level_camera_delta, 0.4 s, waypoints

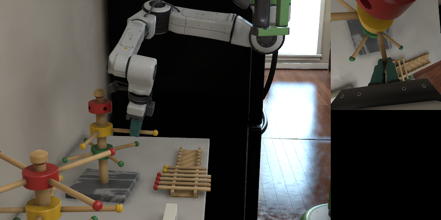R -97 467 1384, -14 93 35, 20 -32 93, 11. Base. Camera 671, 0 28 96, 100 1 0

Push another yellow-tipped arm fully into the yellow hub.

R494500502471500508489 B500500499
